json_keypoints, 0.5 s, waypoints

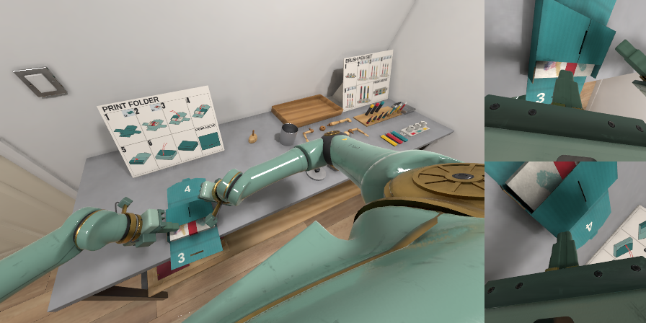R 423 -87 63, 50 28 -82, 45 73 52, 0. L 390 45 60, -2 -56 -83, -16 -82 55, 0. Base. Camera 128 -42 582, 55 -35 -76, -54 -84 0
{"right": {"points": [362.3, -120.1, 160.8, 418.4, -94.3, 57.4, 427.3, -79.8, 67.8]}, "left": {"points": [392.3, 112.1, 160.1, 388.2, 37.1, 66.0, 391.5, 53.4, 54.9]}, "base": [0.0, 0.0, 0.000]}

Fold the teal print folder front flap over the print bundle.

{"right": {"points": [442.3, -119.8, 156.5, 490.9, -79.7, 53.8, 503.9, -70.3, 65.7]}, "left": {"points": [368.3, 107.2, 112.1, 337.6, 19.4, 35.5, 338.9, 33.5, 21.4]}, "base": [0.1, -0.1, 0.000]}
